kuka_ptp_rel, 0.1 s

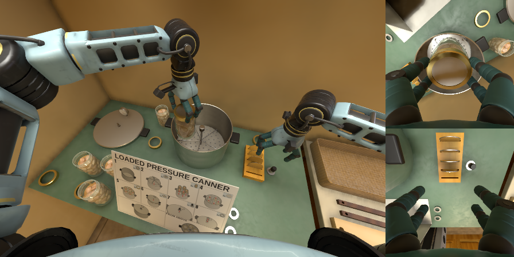R joints 78 80 -84 129 -96 87 -25, 369 -292 224, 0 0 -100, -27 -96 0, 79, tips 19 -48 131, 19 47 131, -19 47 131, -19 -47 131. L joints 107 19 -98 88 -74 89 106, 471 26 331, 0 1 -100, 79 61 0, 60, tips 20 37 130, 19 -39 131, -19 -37 131, -19 37 131. Torso joints 752. Base. Head 0 53. Camera 129 -2 683, 60 0 -80, 0 -100 0

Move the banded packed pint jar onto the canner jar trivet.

R: GRIP(79.5)
L: PTP_REL {A1 -1.81, A2 0.03, A3 -1.32, A4 0.52, A5 -1.71, A6 -2.05, A7 0.34}
L: GRIP(45.3)
